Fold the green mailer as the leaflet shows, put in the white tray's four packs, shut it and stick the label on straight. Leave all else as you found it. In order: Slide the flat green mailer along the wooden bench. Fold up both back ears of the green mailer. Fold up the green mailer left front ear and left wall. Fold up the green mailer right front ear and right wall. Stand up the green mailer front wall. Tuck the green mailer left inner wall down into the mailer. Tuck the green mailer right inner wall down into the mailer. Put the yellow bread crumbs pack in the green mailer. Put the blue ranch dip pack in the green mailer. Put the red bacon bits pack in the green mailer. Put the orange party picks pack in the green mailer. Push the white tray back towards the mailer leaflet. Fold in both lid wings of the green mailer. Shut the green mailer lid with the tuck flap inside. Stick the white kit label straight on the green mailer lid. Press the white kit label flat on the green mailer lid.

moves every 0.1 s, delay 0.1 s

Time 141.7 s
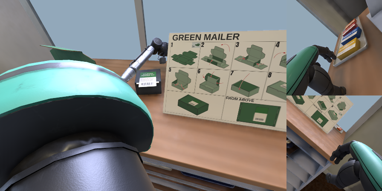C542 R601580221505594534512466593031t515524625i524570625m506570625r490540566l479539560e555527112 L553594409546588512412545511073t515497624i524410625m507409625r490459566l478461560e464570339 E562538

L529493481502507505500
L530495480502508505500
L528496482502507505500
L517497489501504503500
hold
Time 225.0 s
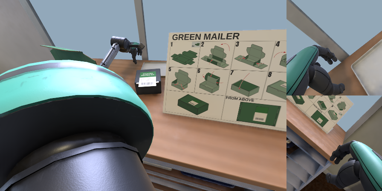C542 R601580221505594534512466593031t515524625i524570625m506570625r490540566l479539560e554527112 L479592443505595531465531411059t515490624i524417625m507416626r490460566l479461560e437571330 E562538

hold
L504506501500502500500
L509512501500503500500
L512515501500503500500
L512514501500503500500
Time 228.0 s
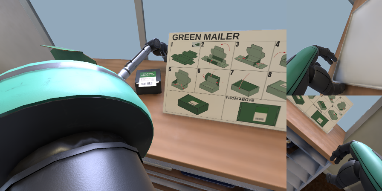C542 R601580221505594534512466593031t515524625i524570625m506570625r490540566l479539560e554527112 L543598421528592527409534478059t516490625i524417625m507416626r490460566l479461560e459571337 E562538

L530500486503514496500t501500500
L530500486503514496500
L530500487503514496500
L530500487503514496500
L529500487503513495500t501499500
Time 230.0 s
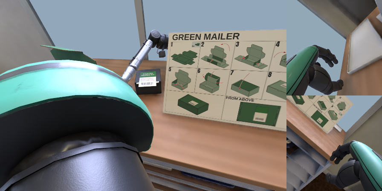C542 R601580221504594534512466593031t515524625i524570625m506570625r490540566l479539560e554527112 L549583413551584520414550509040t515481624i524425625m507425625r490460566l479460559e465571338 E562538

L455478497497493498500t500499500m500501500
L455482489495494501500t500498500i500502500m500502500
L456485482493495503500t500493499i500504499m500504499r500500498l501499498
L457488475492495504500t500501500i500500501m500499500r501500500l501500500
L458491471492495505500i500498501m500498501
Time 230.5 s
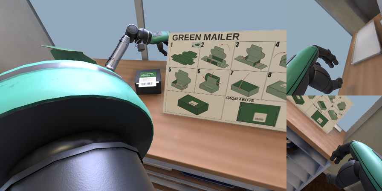C542 R601581221504594534512466593031t515524625i524570625m506570625r490540566l479539560e554527112 L522572406548586519413550493031t515475623i524429625m506429625r490460565l479461558e442573331 E562538

L460493468492495505500m500498501r500500501l500500501
L462495465493496504500
L464498461494499503500
L467500459496502503500
L470502457497503502500
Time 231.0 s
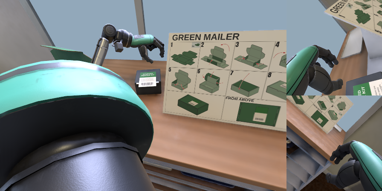C542 R601581221504594534512466593031t515524625i524570625m506570625r490540566l479539560e554527112 L504569389542590512411544484037t515479624i524427626m507427626r490460566l479461559e433580320 E562538

L473503454496503502500
L478504452496503502500
L483504451497503502500e491512467
L489504450498504503500
L493505449498505504500
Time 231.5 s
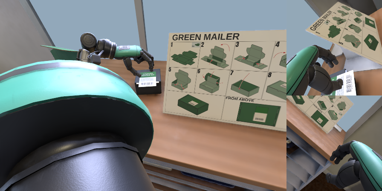C542 R601580221504594534512466593031t515524625i524570625m506570625r490540566l479539560e554527112 L491570360539592507409539488037t515479624i524427626m507427626r490460566l479461559e427589299 E562538

L497504448498505504500
L501504450498504504500
L502503469
L501501489499502501500
hold
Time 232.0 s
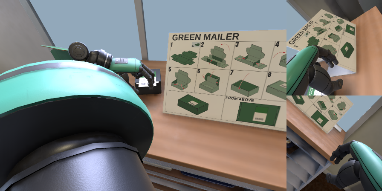C542 R601580221505594534512466593031t515524625i524570625m506570625r490540566l479539560e554527112 L490571341534594504406534493037t515479624i524427626m507427626r490460566l479461559e426592287 E562538

L500501501
hold
B497503503
B491508508
B484514513
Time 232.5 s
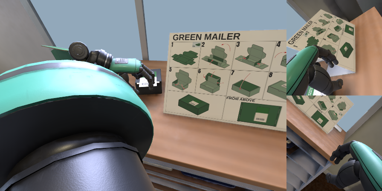C542 R600581221504594534512466593031t515524625i524570625m506570625r490540566l479539560e553527112 L490571341533594503406533493037t515479624i524427626m507427626r490460566l479461559e424592287 E562538

B478519517
B473524522
B469528526
B466530529
B463532531
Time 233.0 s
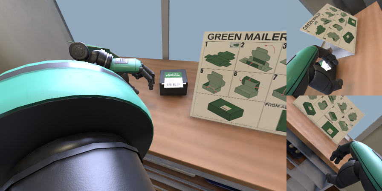C542 R601581221504594534512466593031t515524625i524570625m506570625r490540566l479539560e555527110 L490572341534594503406534493037t515479624i524427626m507427626r490460566l479461559e429592287 E562538

B462533532
B462533532
B462533531
B464531530
B468528527
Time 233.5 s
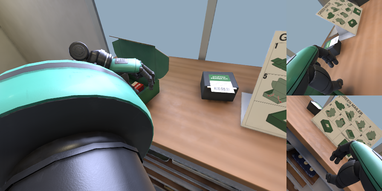C542 R601580221505594534512466593031t515524625i524570625m506570625r490540566l479539560e555527112 L490572341534594503406534493037t515479624i524427626m507427626r490460566l479461559e426592286 E562538

B472525524
B477521519
B482516515
B488510510
B495505505
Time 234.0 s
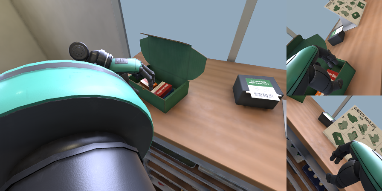C542 R601580221505594534512466593031t515524625i524570625m506570625r490540566l479539560e555527111 L490572341534594503406534493037t515479624i524427626m507427626r490460566l479461559e427592286 E562538

B498504503
B497509506
B494517511
B491524516
B489531521
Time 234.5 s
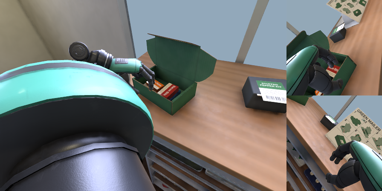C542 R600581221504594534512466593031t515524625i524570625m506570625r490540566l479539560e554527112 L490571341533594503406534493037t515479624i524427626m507427626r490460566l479461559e425592287 E562538

B487537525
B485541528
B483543531
B483545532
B483546532
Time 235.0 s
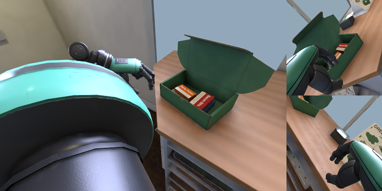C542 R601580221504594534512466593031t515524625i524570625m506570625r490540566l479539560e554527112 L490572341534594503406534493037t515479624i524427626m507427626r490460566l479461559e426592287 E562538

B483546532
B483544531
B485540528
B487536524
B489530521
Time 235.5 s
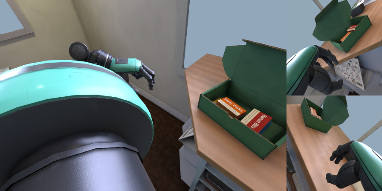C542 R601580221505594534512466593031t515524625i524570625m506570625r490540566l479539560e555527109 L490572341534594503406534493037t515479624i524427626m507427626r490460566l479461559e428592285 E562538

B491524517
B494517512
B497510506
hold
hold
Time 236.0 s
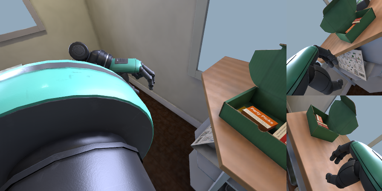C542 R601580221505594534512466593031t515524625i524570625m506570625r490540566l479539560e555527111 L490572341534594503406534493037t515479624i524427626m507427626r490460566l479461559e426592286 E562538

hold
hold
hold
E499500
E486501
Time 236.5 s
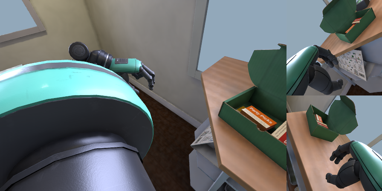C542 R601580221505594534512466593031t515524625i524570625m506570625r490540566l479539560e554527112 L490572341534594503406534493037t515479624i524427626m507427626r490460566l479461559e426592287 E562538

E459503
E426505
E394507
E371508
E359509
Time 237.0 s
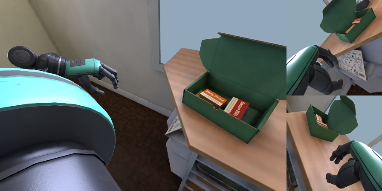C546 R595579263491594533474466590031t515524625i524570625m506570625r490540566l479539560e595526144 L446570329530594516417534456037t515479624i524427626m507427626r490460566l479461559e408591254 E539540

E360509
E375508
E401506
E436504
hold
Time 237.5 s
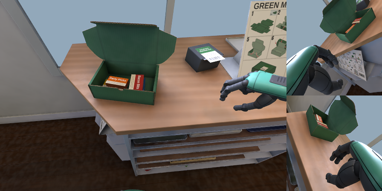C550 R558578312474594522428466560031t515524625i524570625m506570625r490540566l479539560e625524214 L398569283516594530456534417037t515479624i524427626m507427626r490460566l479461559e409589199 E504542

hold
hold
hold
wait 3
R500496500e500496499 L500496500e500498501
R500487499e500489499 L500488499e500492502
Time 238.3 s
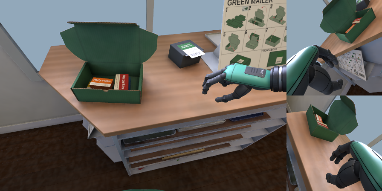C550 R552578316472594520423466554031t515524625i524570625m506570625r490540566l479539560e626524223 L394569275513594531462534414037t515479624i524427626m507427626r490460566l479461559e411589193 E500542

R500479499501500500500e500483498 L500480499501500500500e499484502
R500476499e500482499 L500476499e498480502
R500477500e500482500 L500477499e497479502
R500481500499500500500e500483501 L500481501e499481500
R500489501e500487502 L500488502499500500500e502484499
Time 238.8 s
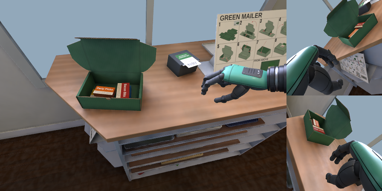C548 R552577320472594521423465554031t515524625i524570625m506570625r490540566l479539560e626526227 L394569279513594532462535414037t515479624i524427626m507427626r490460566l479461559e410592198 E500542

R500497501
hold
hold
hold
hold
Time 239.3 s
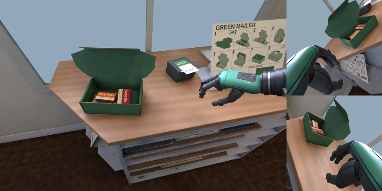C547 R552580322472594520423466554031t515524625i524570625m506570625r490540566l479539560e626528229 L394571281513594531462534414037t515479624i524427626m507427626r490460566l479461559e410593200 E500542

R492494510498505504500t500497500i500503500m500503500 L505497521500499495500
R483490520496510508500 L510495542499498491500
R480489524495512510500 L512494551498497490500
R480489525495513510500 L512494552498497489500
R480488524496513510500t500499500 L512493550499497489500
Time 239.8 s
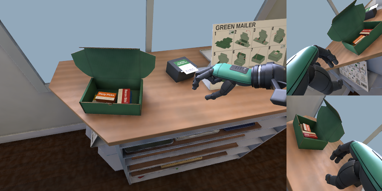C547 R545576330464591519436461567037t515521625i524573625m506573625r490540566l479539560e625538237 L399569298524593529469536412037t515479624i524427626m507427626r490460566l479461559e400590209 E500542

R481487522496513510500 L512493549499497489500
R481488522496513510500 L512493550499497489500
R480489523495513510500 L512492551499496489500
R481489523495513510500 L512492551499496489500
R481488523496513510500 L512493550499497489500
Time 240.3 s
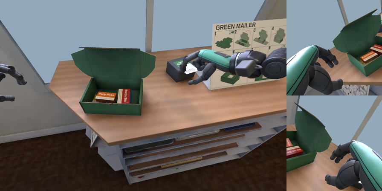C547 R533569343453586521462459583038t515521625i524573625m506573625r490540566l479539560e621550250 L406565325542587527481537409037t515479624i524427626m507427626r490460566l479461559e389584227 E500542

R480488523496513510500 L512492550499498490500
R481488523496513510500 L513491550498497490500
R481489522496513510500 L513492550498497489500e499489541
R481489523495513510500 L513492550498497489500e506492543
R480488523495513510500 L514491550498497490500
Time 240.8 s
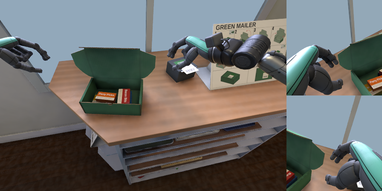C547 R522563355443578526491462592038t515521625i524573625m506573625r490540566l479539560e610560264 L414561352557579525492535407037t515479624i524427626m507427626r490460566l479461559e387576248 E500542

R481489521496512509500 L513491547498498491500
R489494512498507505500 L508495529499498494500
R496497503500503502500 L504498510
hold
hold
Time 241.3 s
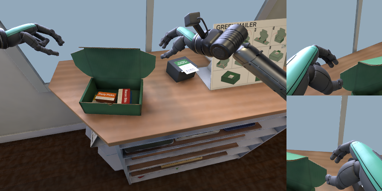C547 R516559363438573531508467594038t515521625i524573625m506573625r490540566l479539560e603564270 L418559367564573524498533406037t515479624i524427626m507427626r490460566l479461559e390574260 E500542

hold
hold
R501501501
L500499501
hold
